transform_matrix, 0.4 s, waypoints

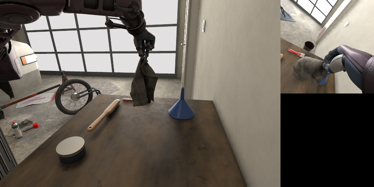R 546 -347 264, 8 4 -100, 86 50 9, 0, tips 13 36 102, 19 48 104, 5 46 104, -8 36 47, -18 35 43. Camera 213 -872 381, 47 79 -40, 85 -53 -4
matrix: -0.497 0.865 0.077 0.546 0.868 0.495 0.040 -0.347 -0.004 0.087 -0.996 0.264; gripper: 0.000; thumb: 0.013 0.036 0.102; index: 0.019 0.048 0.104; middle: 0.005 0.046 0.104; ring: -0.008 0.036 0.047; little: -0.018 0.035 0.043

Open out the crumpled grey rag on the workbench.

matrix: -0.496 0.864 0.081 0.546 0.868 0.494 0.043 -0.346 -0.003 0.092 -0.996 0.264; thumb: 0.013 0.039 0.101; index: 0.019 0.047 0.104; middle: 0.005 0.045 0.103; ring: -0.009 0.036 0.047
